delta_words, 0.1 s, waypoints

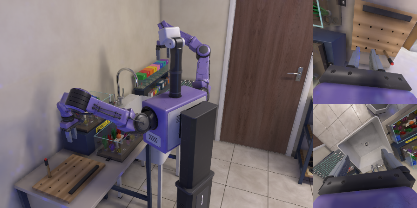R 48 391 1681, 0 100 0, -72 0 -70, 94. L -495 737 1156, 1 100 1, -40 1 -92, 30. Base. Camera 929, 0 41 91, 100 1 0

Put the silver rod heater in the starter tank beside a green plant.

R down 1 L left 73 down 13 near 64 tipleft 1 B500500500
